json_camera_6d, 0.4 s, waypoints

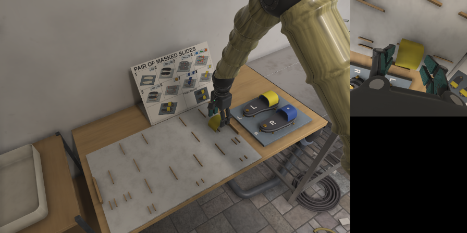R 204 5 1084, 6 69 72, -53 -59 61, 73. Base. Camera 853, -7 -70 -71
{"arm": {"position": [0.204, 0.005, 1.084], "rotation": [-0.846, 0.417, -0.333, -0.530, -0.587, 0.612], "gripper": 0.073}, "base": [0.000, 0.000, 0.000]}

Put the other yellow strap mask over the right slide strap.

{"arm": {"position": [0.205, 0.010, 1.090], "rotation": [-0.847, 0.416, -0.332, -0.529, -0.587, 0.613], "gripper": 0.057}, "base": [0.000, 0.000, 0.000]}
